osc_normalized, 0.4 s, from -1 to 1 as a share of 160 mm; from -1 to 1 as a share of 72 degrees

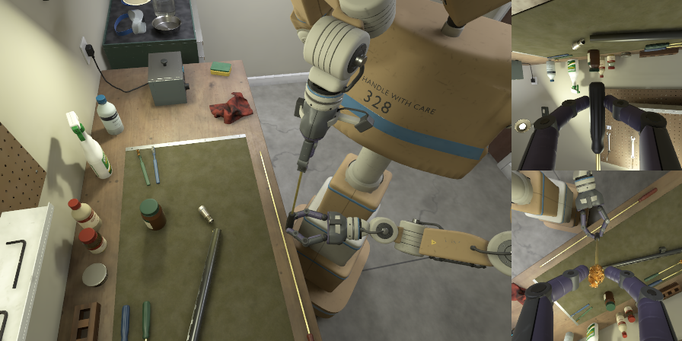R 371 -119 459, 1 3 -100, 99 17 1, 20, tips 0 -18 146, 0 18 146. L 372 -106 165, 41 -88 -26, 91 42 0, 13, tips 0 16 145, 0 -14 146. Camera 744 -20 918, -51 -29 -81, -55 83 5

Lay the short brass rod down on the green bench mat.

[0.000, 0.000, 0.000, 0.000, 0.000, 0.000, 0.37, 0.000, -0.034, -0.001, 0.000, 0.027, 0.000, 0.000, 0.000, 0.000, 0.000, 0.000, 0.000, 0.99, 0.000, 0.000, 0.000, 0.000, 0.000, 0.000]
